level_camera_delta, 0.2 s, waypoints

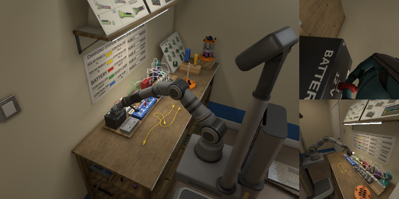R -233 882 1059, -39 74 55, -84 -3 -55, 1, tips 12 28 90, 15 46 93, 6 38 52. Base. Camera 1002, 0 60 80, 100 0 0

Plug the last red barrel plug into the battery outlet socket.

R501501501500500498499t506523484i506476478 B500501500
